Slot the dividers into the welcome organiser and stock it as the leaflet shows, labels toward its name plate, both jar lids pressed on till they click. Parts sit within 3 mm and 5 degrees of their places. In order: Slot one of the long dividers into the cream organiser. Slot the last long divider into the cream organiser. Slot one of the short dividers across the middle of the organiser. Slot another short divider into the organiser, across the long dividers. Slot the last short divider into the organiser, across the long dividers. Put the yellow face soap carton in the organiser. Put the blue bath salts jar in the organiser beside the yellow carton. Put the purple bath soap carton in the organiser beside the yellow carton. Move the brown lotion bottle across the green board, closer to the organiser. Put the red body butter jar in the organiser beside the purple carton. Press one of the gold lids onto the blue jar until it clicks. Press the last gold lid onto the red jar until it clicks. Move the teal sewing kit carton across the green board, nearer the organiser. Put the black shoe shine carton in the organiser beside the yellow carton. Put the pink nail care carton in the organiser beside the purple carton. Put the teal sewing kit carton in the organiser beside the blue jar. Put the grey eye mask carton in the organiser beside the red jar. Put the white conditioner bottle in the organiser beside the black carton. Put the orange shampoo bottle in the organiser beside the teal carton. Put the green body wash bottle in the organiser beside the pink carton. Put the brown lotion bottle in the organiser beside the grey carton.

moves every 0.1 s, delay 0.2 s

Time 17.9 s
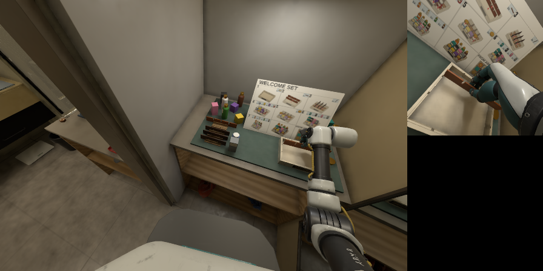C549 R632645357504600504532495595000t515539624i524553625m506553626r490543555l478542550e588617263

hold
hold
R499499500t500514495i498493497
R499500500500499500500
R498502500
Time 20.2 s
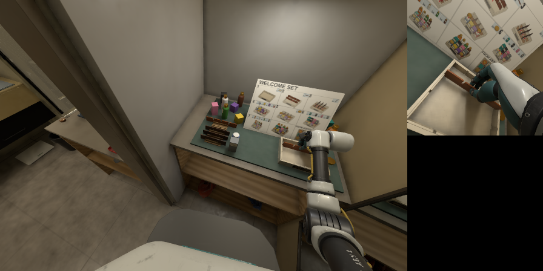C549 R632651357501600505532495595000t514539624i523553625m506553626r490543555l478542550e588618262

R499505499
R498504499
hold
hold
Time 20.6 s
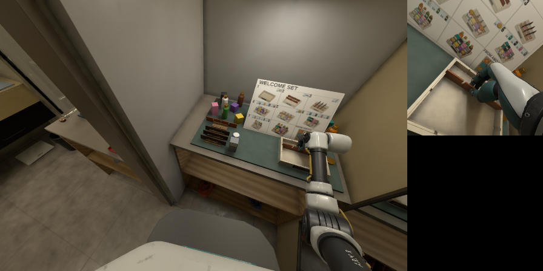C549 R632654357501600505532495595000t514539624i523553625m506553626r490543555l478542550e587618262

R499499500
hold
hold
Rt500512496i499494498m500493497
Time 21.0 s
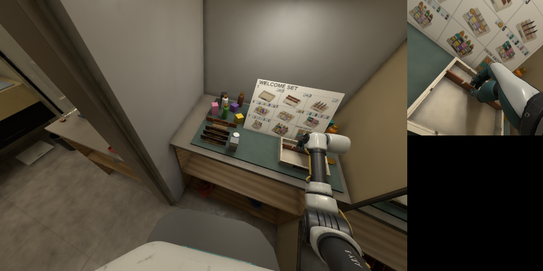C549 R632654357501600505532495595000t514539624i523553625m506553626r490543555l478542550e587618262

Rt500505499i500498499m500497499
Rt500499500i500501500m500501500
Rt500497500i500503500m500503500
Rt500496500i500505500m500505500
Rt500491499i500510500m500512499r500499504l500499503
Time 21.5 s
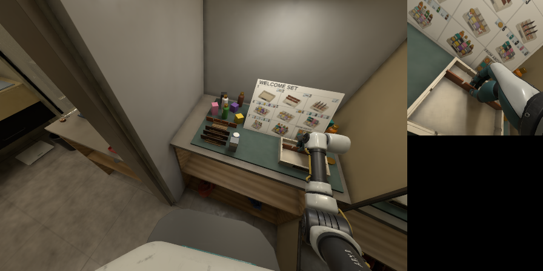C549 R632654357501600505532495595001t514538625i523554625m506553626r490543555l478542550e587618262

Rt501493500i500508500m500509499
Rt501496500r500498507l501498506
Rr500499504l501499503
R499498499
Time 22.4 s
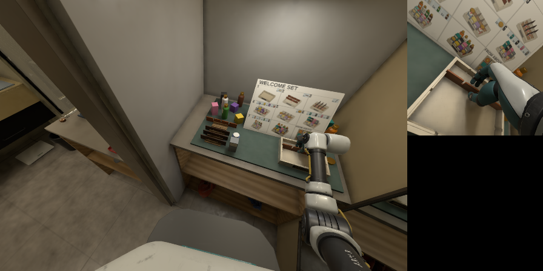C549 R632654357501600505532495595020t515529624i523564625m506565625r490540564l478540558e587618262

R493476504500503500500
R486473509500508500500
R478472518499513500500
R473475524497517501500
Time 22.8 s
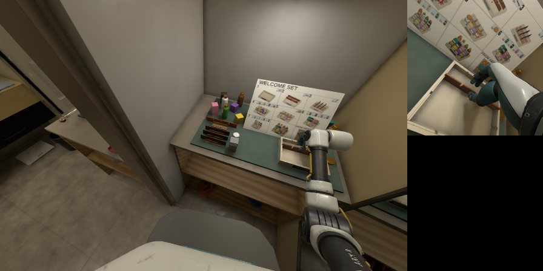C549 R630648358501600505534495594020t515529624i523564625m506565625r490540566l479539559e587618263

R474478524496517502500
R480483518497514502500
R489489509498508501500
hold
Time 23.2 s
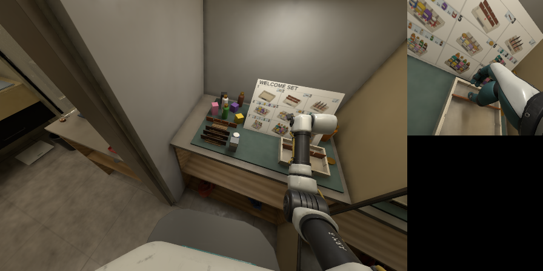C549 R621639367499600501555500583020t515529624i523564625m506565625r490541566l479539559e576614277

hold
R499499499
hold
hold
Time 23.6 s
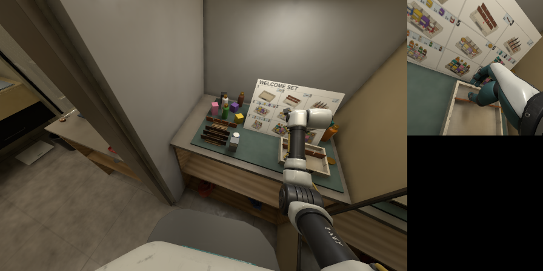C549 R620638368499600500557501582020t515529624i523564625m506565625r490541566l479539559e574613279

hold
B500500506
B500500518
B499500533
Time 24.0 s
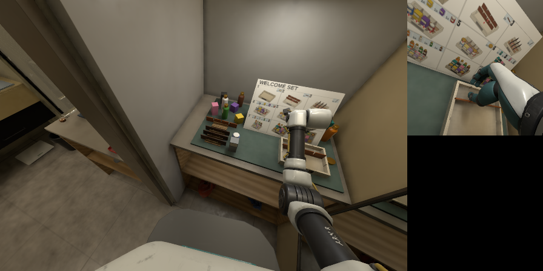C549 R620638368499600500557501582020t515529624i523564625m506565625r490541566l479539559e574613279

B499499546
B499499558
B500499566
B499499572
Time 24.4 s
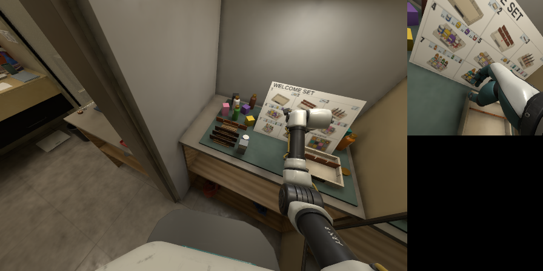C549 R620638368499600500557501582020t515529624i523564625m506565625r490541566l479539559e574613279

B499499574
B499500572
B499500566
B499499559
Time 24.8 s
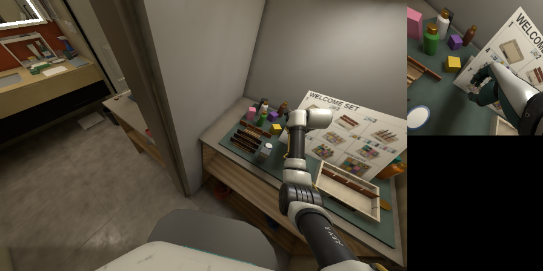C549 R620638368499600500557501582020t515529624i523564625m506565625r490541566l479539559e575613277

B500499549
B500500535
B500500519
hold
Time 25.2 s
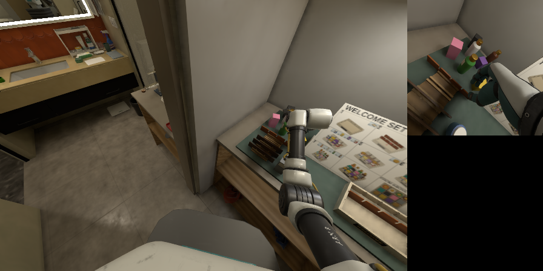C549 R620638368499600500557501582020t515529624i523564625m506565625r490541566l479539559e574613278

hold
hold
hold
hold
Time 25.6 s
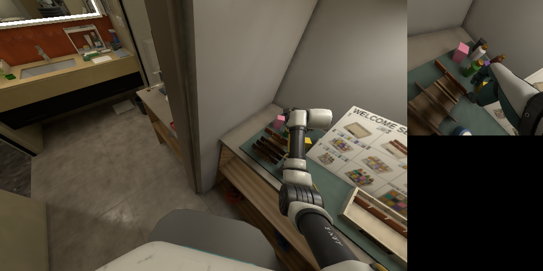C549 R620638368499600500557501582020t515529624i523564625m506565625r490541566l479539559e574613279

hold
R492502507500504500500
R486507515500508500500
R480513523499513500500
R480515527500516499500
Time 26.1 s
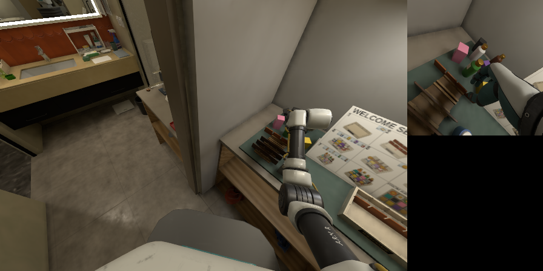C549 R618639370499600500560501580020t515529624i523564625m506565625r490541566l479539559e571612281

R485515523500515499500
R493512516501512499500
R499506507501507499500
hold
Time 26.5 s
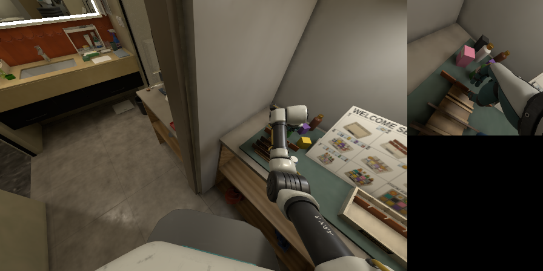C549 R612645379499600499574501567020t515529624i523564625m506565625r490541566l479539559e565605289

hold
R498498499
hold
R498502500
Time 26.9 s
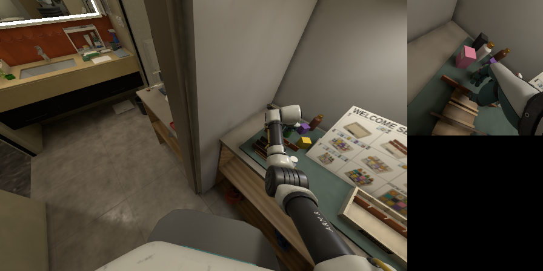C549 R613647380499600500577500564020t515529624i523564625m506565625r490541566l479539559e564604290

R499509499
R499516499
R499517498
R499512499
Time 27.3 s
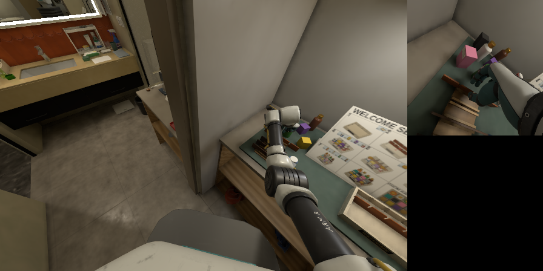C549 R612649380500600500577500564020t515529624i523564625m506565625r490541566l479539559e564605290

hold
hold
hold
hold
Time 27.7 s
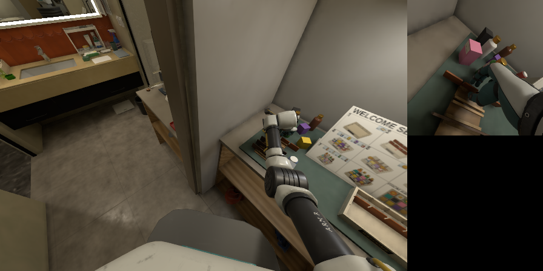C549 R612654380500600500577500564020t515529624i523564625m506565625r490541566l479539559e564605289

Rt500505500i501496500m501495500
hold
Rt500505500i500496500m500495500
Rt500504500i500495500m500495500
Rt500504500m500495500
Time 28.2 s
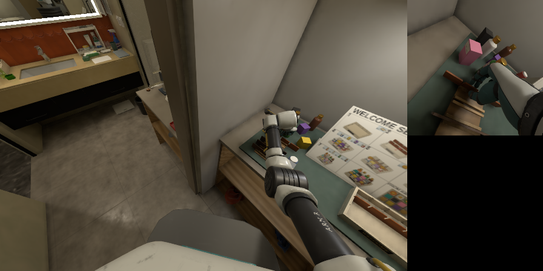C549 R612654380500600500577500564012t515533624i524561625m507560625r490541566l479539559e564605290

Rt500504500i500495500m500495500
Rt500505500i500495500m500495500
Rt500505500i500495500m500498500
Rt500503499i499499500m500498499
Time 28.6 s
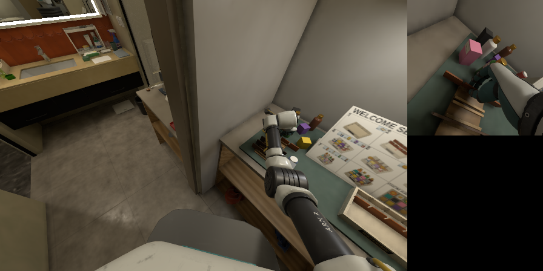C549 R612654380500600500577500564002t515538625i524555626m507554626r490541566l479539559e564605290

Rt501508497i499497499m499496498r500500499l500500499
Rt501513494i498495497m499493496r500500497l500500497
Rt501515494i498494497
Ri498493497m499492496r500500497l501500497
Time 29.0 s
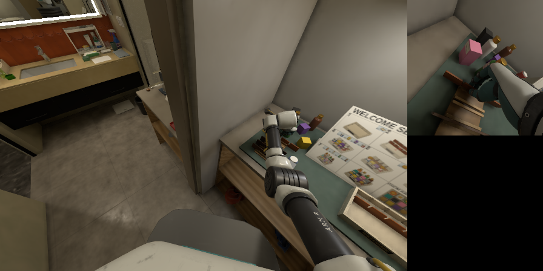C549 R612654380500600500577500564000t515539624i524554626m506554626r490541564l479540558e564605290

Rr500500497
Rl501501498
Rr500500497l500500498
hold
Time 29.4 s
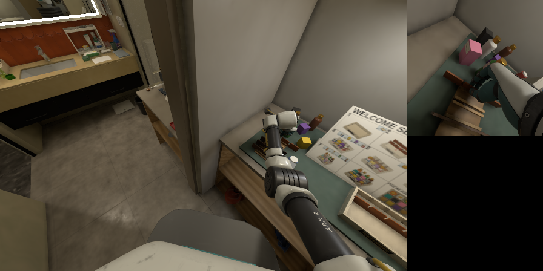C549 R612654380500600500577500564000t515539624i523554625m505554625r490540561l479540555e564605289

Rr500501497l500500498
R499494499
R499487499
R499478499r500501498l500501499
R499469499
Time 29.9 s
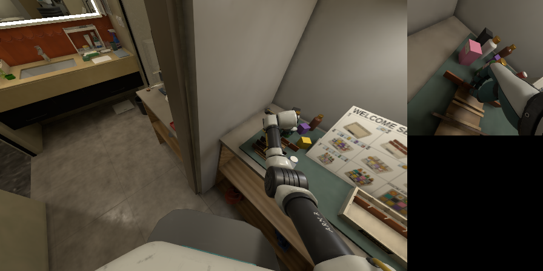C549 R612653380500600500577500564000t515539624i523554625m505554625r490541558l479540552e564605289

R504465492500498500500
R513466480500494500500r499501499l500501499
R520475466499489500500
R523486458499485500500
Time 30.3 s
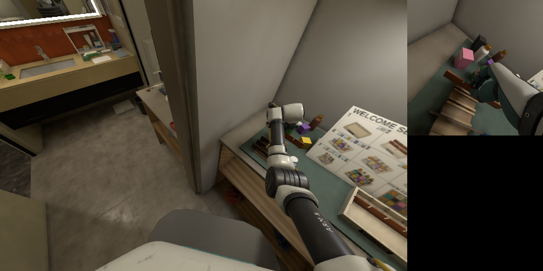C549 R615641377500600500575500566000t515539624i523554625m505553625r490542556l478541551e566607287

R519495459499485500500
R512500466499486501500
R505500478499490501500
hold
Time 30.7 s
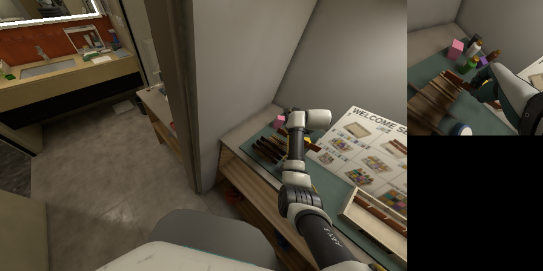C549 R622638364500600499562501578000t515539624i523554625m505553625r490543556l478542551e574614278

R499499497
R499498499500500500500
hold
hold
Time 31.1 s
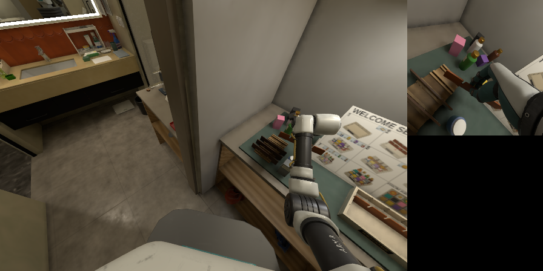C549 R623638360499600499557502582000t515539624i523554625m505553625r490543556l478542551e578616272

hold
B500500492
B500500479
B501501464
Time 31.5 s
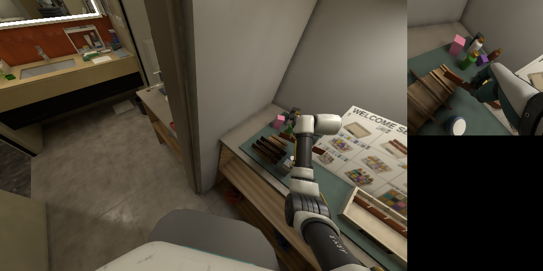C549 R623638360499600499557502582000t515539624i523554625m505553625r490543556l478542551e578616272

R499498499 B502501451
B502501439
B501500432
Rt501513496 B501501428
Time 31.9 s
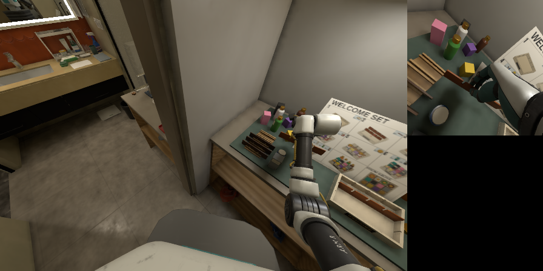C549 R623638360499600499557502582000t515539624i523554625m505553625r490543556l478542551e577616274

B502501427
B502501428
B502501434
B501501443
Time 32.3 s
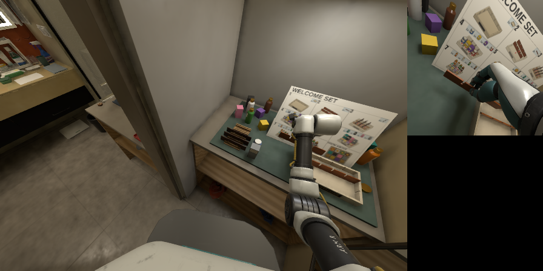C549 R623638360499600499557501582000t515539624i523554625m505553625r490543556l478542551e577617274

B501500456
B501500470
B500500485
hold
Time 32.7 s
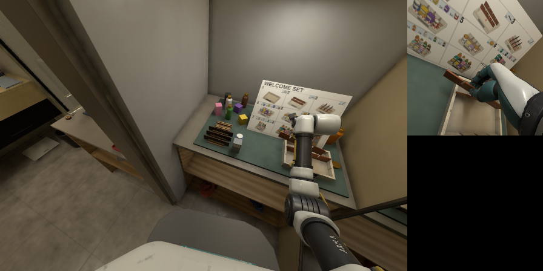C549 R623638360499600499557501582000t515539624i523554625m505553625r490543556l478542551e578616273

hold
hold
hold
hold
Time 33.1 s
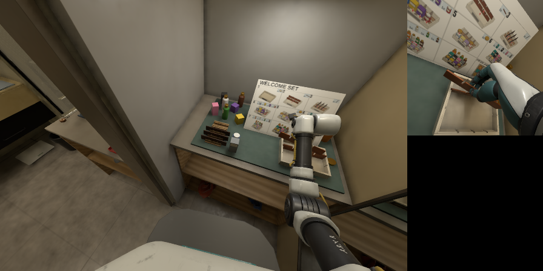C549 R623638360499600499557502582000t515539624i523554625m505553625r490543556l478542551e578616272

R502500488500495500500
R505503476501491500500
R509507465501487500500
R510508462501485500500
R509510470500488500500
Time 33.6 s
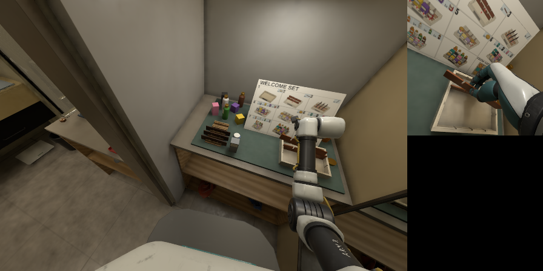C549 R624639356499600499552501585000t515539624i523554625m505553625r490543556l478542551e581618267

R506510481500492500500t500513495
R502507492
hold
hold
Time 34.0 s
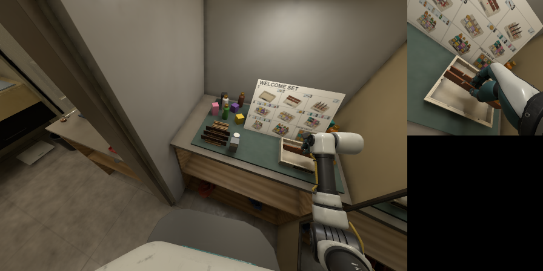C549 R628643345500600499538501593000t514539624i523554625m505553625r490543556l478542551e590621253

hold
hold
hold
R499498499502499500500
R498498499503499500500
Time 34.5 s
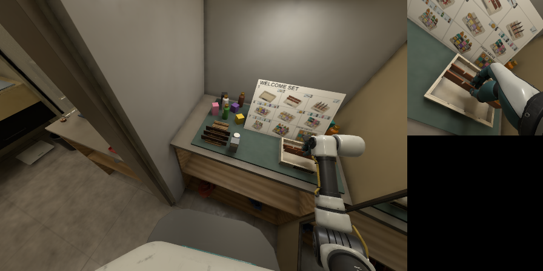C549 R628644344500600499537501593000t514539624i523554625m505553625r490543556l478542551e591621251

R498498498504499500500
R498498499504499500500
R499500499503499500500
R499501499
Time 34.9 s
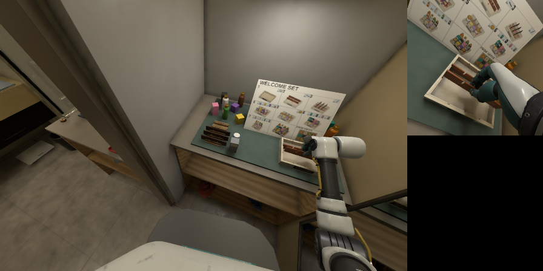C549 R628644344499600503536498593000t514539624i523554625m505553625r490543556l478542551e592621249

hold
hold
R499499500
hold
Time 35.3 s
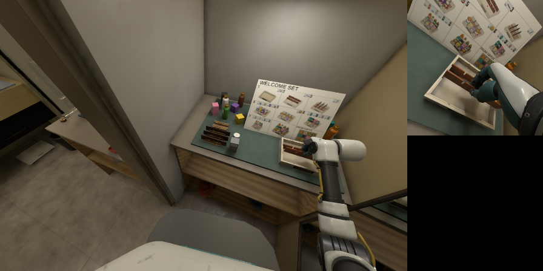C549 R628645344499600505535495594000t514539624i523554625m505553625r490543556l478542551e592621247

hold
hold
R499500499
R499501499
R498503499
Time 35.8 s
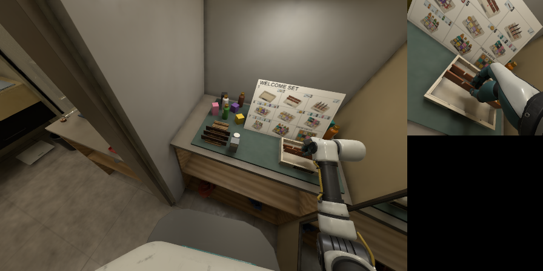C549 R628645344499600505535495594000t514539624i523554625m505553625r490543556l478542551e592621247

R499503500
R500502499
R501501499500500499500
R500501499500500498500
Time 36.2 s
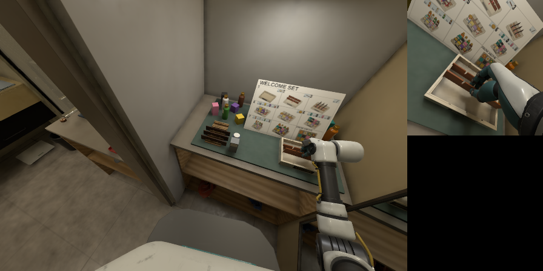C549 R628647344499600505535495594000t514539624i523554625m505553625r490543556l478542551e592622247

R498501500500500498500
R498501499499500498500
R498501500
R498500500
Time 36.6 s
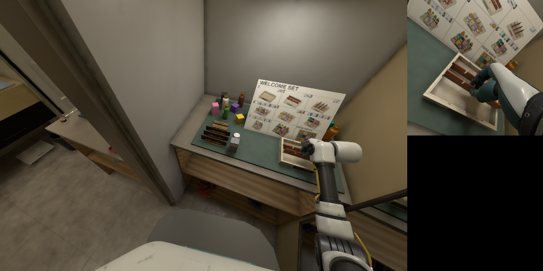C549 R628648344502600505535495594000t514539624i523554625m505553625r490543556l478542551e591622247

R498498500500500499500
hold
hold
R499499499
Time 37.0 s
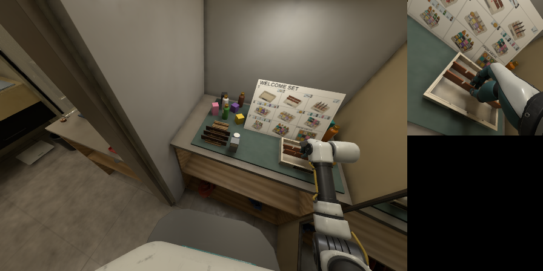C549 R628649344502600505535495594000t514539624i523554625m505553625r490543556l478542551e590623247

R499501499
R499503499
R499504499
R498504499
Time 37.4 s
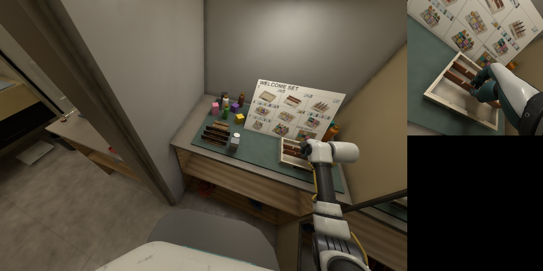C549 R628650344502600504535495594000t514539624i523554625m505553625r490543556l478542551e590623247

R498504500
R499505500
R499505500
R498504499
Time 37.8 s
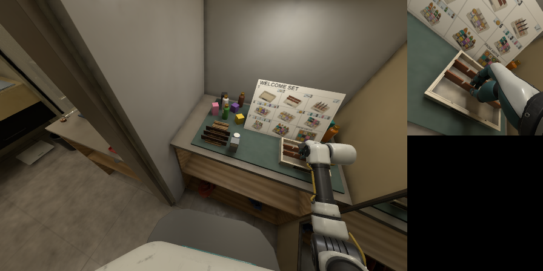C549 R628652344503600504535495594000t514539624i523554625m505553625r490543556l478542551e589624247

R498502499501500499500
hold
hold
hold
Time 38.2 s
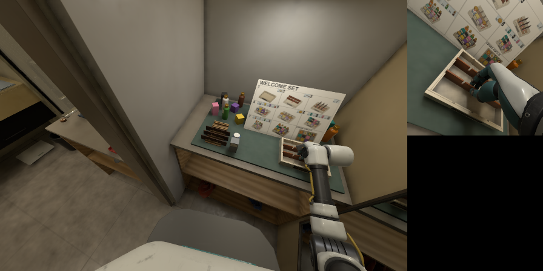C549 R628654344503600505535494594000t514539624i523554625m505553625r490543556l478542551e588624246

Rt500509497i499495498m500495497
Rt500502500i500499500m500499500
Rt500498500i500502500m500502500
Rt500497500i500504500m500504500
Rt500494500i500507500m500507500r500500501l500500501
Rt501491500i500509500m500509500r500500503l500498504
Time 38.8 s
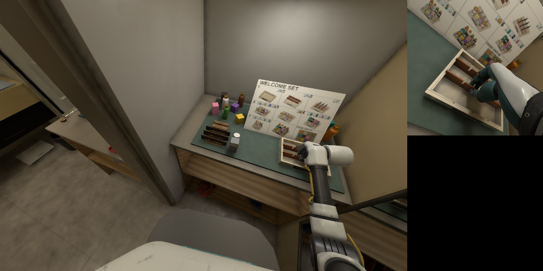C549 R628654344503600505535494594002t514538625i523555625m506554626r490543556l478542551e588624246

Rt501494500i500506500r501497505l500499503
Rm501503500r500498506l501498505
Rr500499503l501500503
Rr500500502l500500503
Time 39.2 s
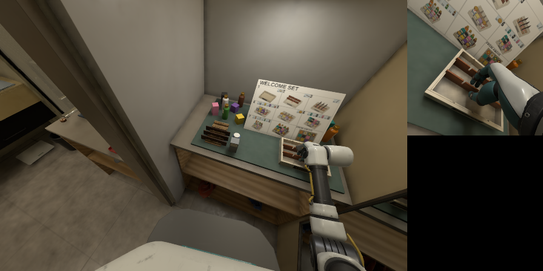C549 R628654344503600505535494594019t515530624i523564625m506564625r490541560l478540554e588624246

Rr500500502l500500502
hold
Rr500500502
Rr500500502l501500501
R499496500r500500502
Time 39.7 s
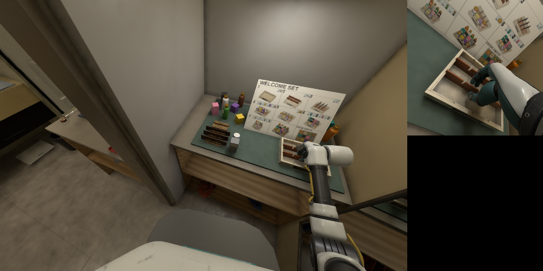C549 R628654344503600505535494594020t515529624i523564625m507564625r490540564l478540558e588624246

R499489500
R497481500500501500500i501500500l500499501
R490475504500505501500
R485475508499509502500
R482482513498511503500
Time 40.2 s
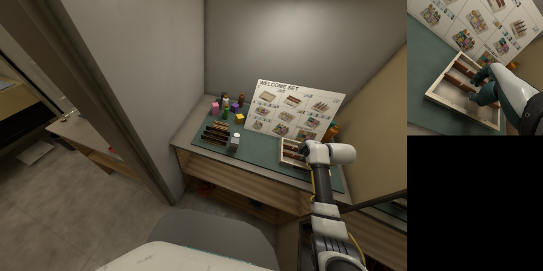C549 R627650344503600505536494593020t515529624i524564625m507564625r490540566l479539560e589624247

R484492513497509502500
R490498509498505501500
R496498503499502500500
hold
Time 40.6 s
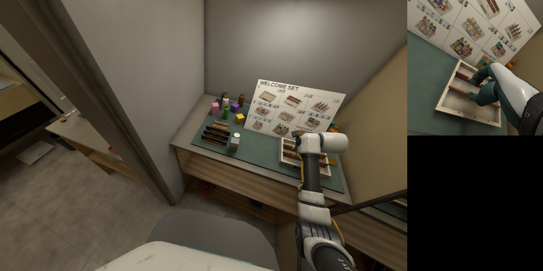C549 R621644349500600502548498588020t515529624i524564625m507564625r490540566l478539560e581624257

hold
hold
R498495500e501496500
R498487500e501488500
